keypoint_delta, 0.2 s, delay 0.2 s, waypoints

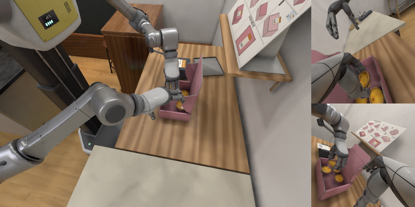R 22 442 305, 33 93 18, 80 -38 46, 104, tips 9 -10 133, 25 113 135, 6 113 135, -12 113 131. L 57 545 495, 7 100 1, -9 -1 100, 50, tips 13 -17 134, 25 -80 136, 7 -85 135, -11 -78 131. Base. Camera 1478, -2 81 58, 100 3 0

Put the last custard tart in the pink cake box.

R500500500t500500501i501500500m500500500 L495503472504500484499500513t499495499i500503500m500502500r500500500 B500500500
